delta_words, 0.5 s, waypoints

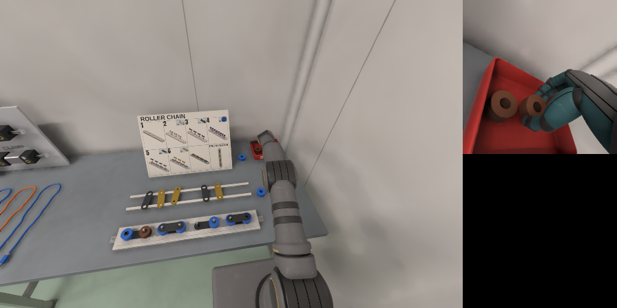R 194 631 739, 7 98 19, 37 -20 91, 33, tips 13 15 105, 18 60 105, 4 61 105. Base. Head -8 43. Camera 670, 0 68 73, 100 0 0

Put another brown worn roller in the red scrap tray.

R down 15 tipaway 0 close 15t501513498i499492498m499496499 B500500500
